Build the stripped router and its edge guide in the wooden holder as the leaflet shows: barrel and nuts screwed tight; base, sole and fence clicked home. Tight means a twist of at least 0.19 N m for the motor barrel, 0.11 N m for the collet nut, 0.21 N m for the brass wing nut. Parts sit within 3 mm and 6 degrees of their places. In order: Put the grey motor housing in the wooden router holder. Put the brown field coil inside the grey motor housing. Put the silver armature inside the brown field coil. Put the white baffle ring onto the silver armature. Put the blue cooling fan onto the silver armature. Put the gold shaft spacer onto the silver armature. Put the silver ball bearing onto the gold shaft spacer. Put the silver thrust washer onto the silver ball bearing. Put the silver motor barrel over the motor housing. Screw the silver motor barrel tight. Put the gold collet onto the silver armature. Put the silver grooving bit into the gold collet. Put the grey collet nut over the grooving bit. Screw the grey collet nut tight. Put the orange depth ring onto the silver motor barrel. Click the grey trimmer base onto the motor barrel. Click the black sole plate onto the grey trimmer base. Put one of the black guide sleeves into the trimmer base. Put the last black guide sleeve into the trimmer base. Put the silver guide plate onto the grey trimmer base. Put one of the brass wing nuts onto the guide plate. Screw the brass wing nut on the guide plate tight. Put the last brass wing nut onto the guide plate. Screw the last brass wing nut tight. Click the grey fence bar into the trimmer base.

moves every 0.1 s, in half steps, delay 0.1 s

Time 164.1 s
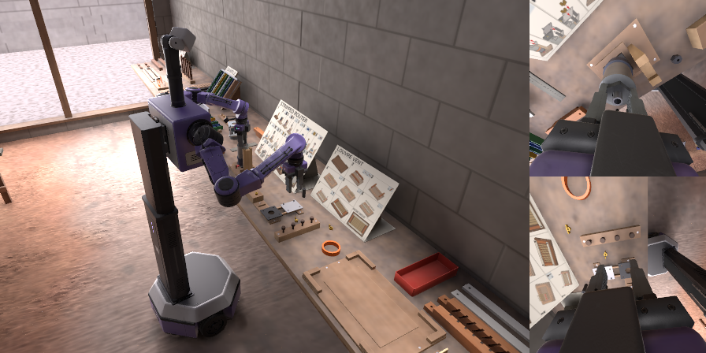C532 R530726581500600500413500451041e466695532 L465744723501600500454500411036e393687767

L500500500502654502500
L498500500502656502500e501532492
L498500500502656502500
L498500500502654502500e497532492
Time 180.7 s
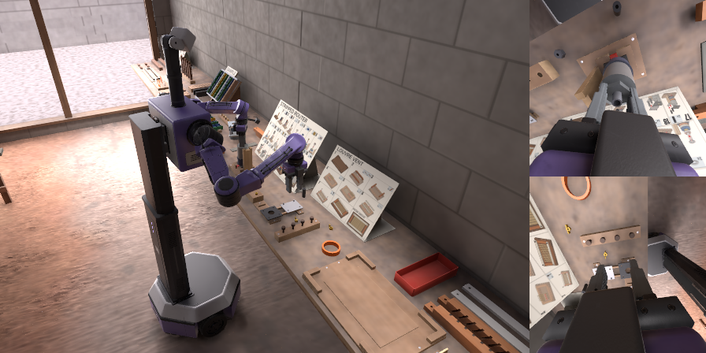C532 R530726581500600500413500451041e466695532 L465744723500600499508501600036e392702763

hold
hold
hold
hold
R500500500500500500489 L498480500
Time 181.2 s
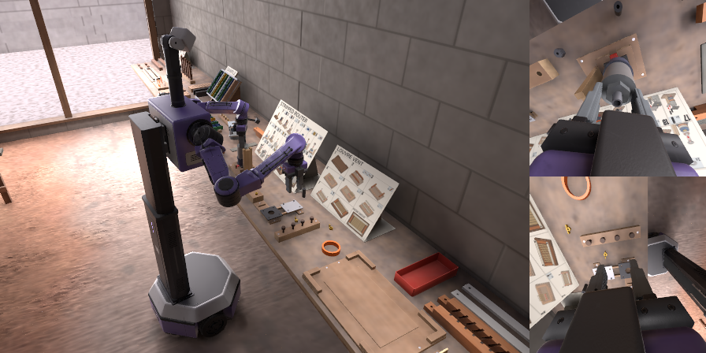C532 R530726581500600500413500451041e466695532 L465744723500600499507501600052e392702763

R499502504 L496458503
R493508521 L484432516500494498500e490460518
R488518544500498500500 L469420537500486500500e469450527
R478532574500496500500 L446432564500474500500e436452531
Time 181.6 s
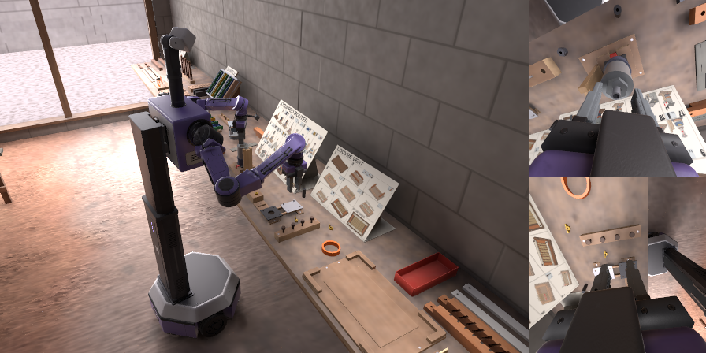C532 R530727583500600500413500451030e467695532 L464738724500600499505501600052e392699764

R471544599500494500500 L427454585500464500500e403454532
R462552616500494500500 L415476599500458500500e384464524
R457556625500494500500 L406488604500456502500e373466516
R449558626502492498500e560476528 L402492605500454502500
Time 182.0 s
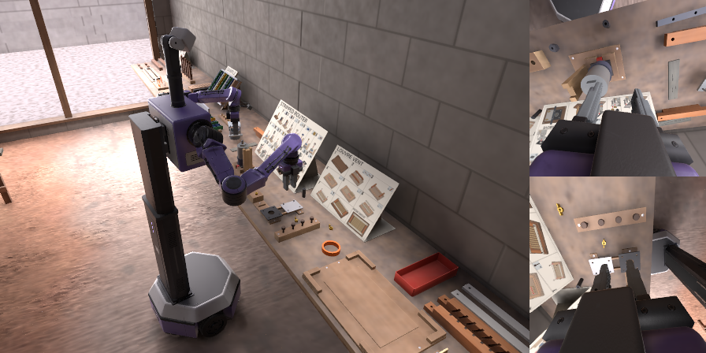C532 R525733598500600499414499448030e472696535 L454730737501600499487501599052e379692769

R444558621502492500500e570438526 L401492599500456502500
R447550596e564416521 L416494580500462502500
R456538573502494500500e564362525 L434496562500472502500
R465530549504498499500e556334539 L450496545500478502500
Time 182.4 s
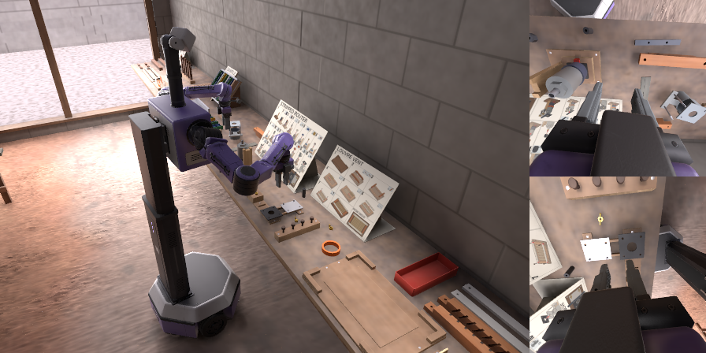C532 R517742616500600498417499445030e483687539 L439729752501600499465501594052e359686769

R470526543e549352548 L457498538500482502500
R471526540e542390555 L457496536500482500500
R457534554502498502500 L442496549500478500500
R438546573502494502500 L422494563500470500500
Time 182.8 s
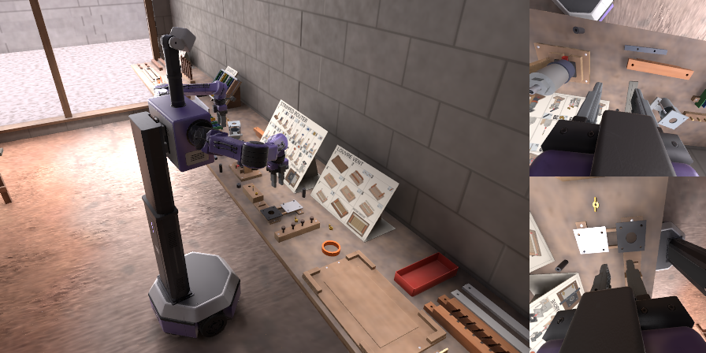C532 R513746621501600499417500444030e491664545 L433729757500600499456501590052e350682768

R415558587502492502500 L404494576500462500500
R402564591502492502500 L390494582500456500500
R395566589504492501500 L384494581500454500500
R395564583504492501500 L382492579500454500500
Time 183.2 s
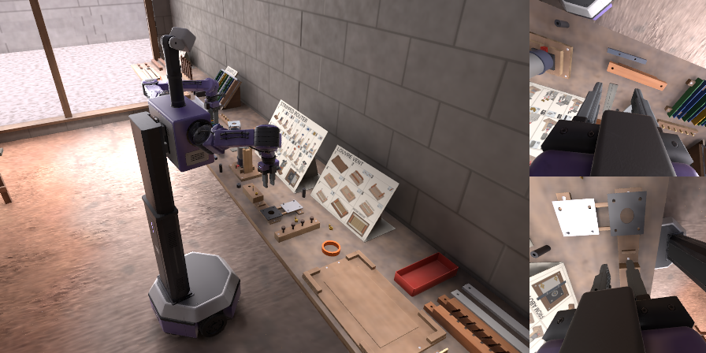C532 R501755635501600498419499442030e502655562 L418728770501600500438501578052e336673762

R412562567504492501500 L381492575500456502500e426438434
R438556545 L383492571500456502500
R463542527 L395492561500460502500
L414494550502468500500
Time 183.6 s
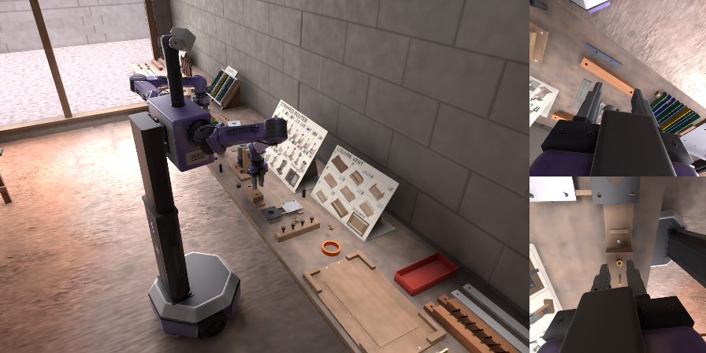C532 R488765644500600499421499439030e510657582 L399727782500600499421501561052e323663752

L442494532502478500500
hold
L487498508
hold
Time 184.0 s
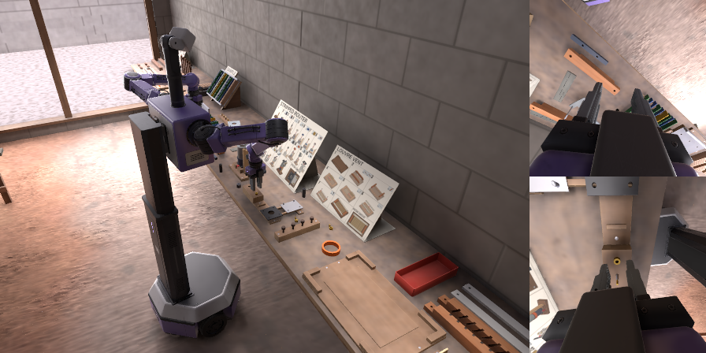C532 R486767645500600500421500439030e511659585 L390726787501600500414500551052e318659746

hold
hold
R500518500
R500536500
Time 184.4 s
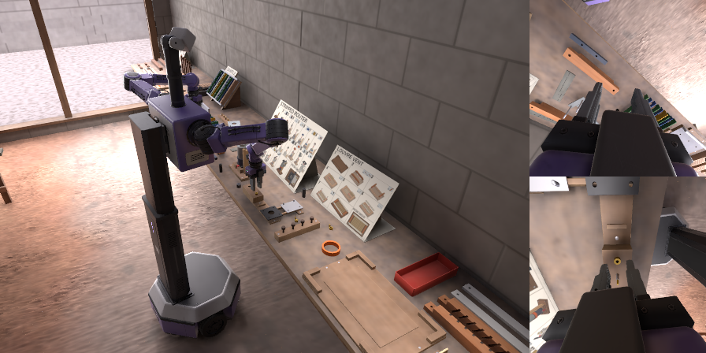C532 R487767646500600500421500438030e511659585 L390726788500600500414500550052e318659745

R500550500
R500550500
R500536500
hold
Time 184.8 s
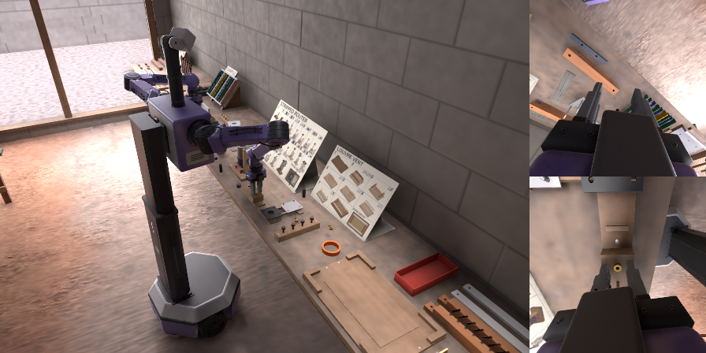C532 R487774646500600500421500438030e512663588 L390726788500600500414500551052e318659745

hold
hold
hold
R500500500500500500470
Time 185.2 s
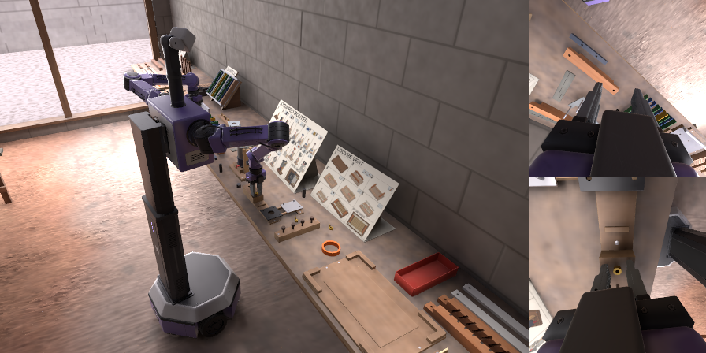C532 R487775646500600500421500438030e512664589 L390726788500600500414500551052e318659745

hold
hold
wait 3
R500480500
R499456504500498500500
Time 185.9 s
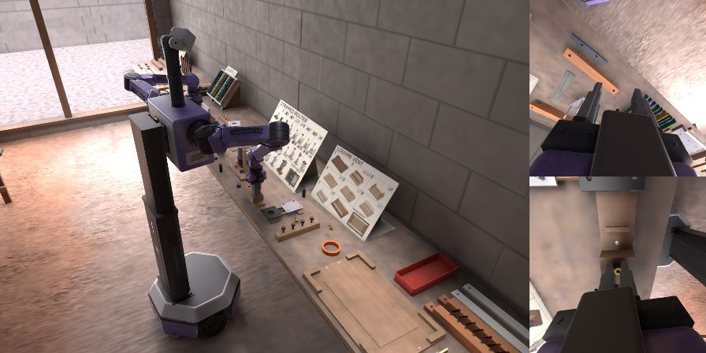C532 R487775646500600500421500438012e512664589 L390726788500600500414500551052e318659745

R497430523502490498500
R495414547501478496500
R491412580501464492500
R486418605500452488500
